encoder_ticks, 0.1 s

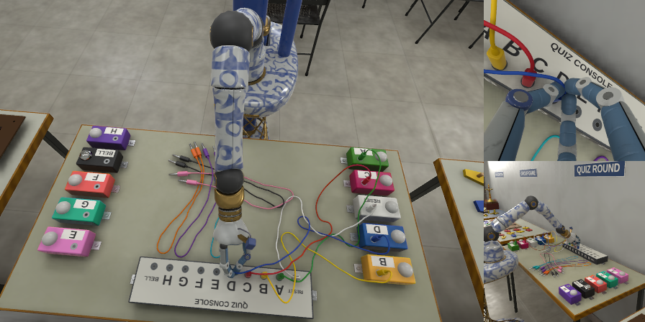R joints 5 53 6 88 -24 -10 104, 770 14 97, 75 10 -65, 13 -99 0, 3, tips 0 -8 147, 10 3 147, -4 9 145. Torso joints 529. Base. Camera 857 22 844, -49 -1 -87, -7 100 3
2111,2646,2118,3051,1778,1936,3230,3,0,-8,147,10,3,147,-4,9,145,529,0,0,2048

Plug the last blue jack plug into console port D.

2108,2673,2116,3032,1780,1937,3228,13,0,12,135,-16,-9,130,12,-7,132,528,0,0,2048
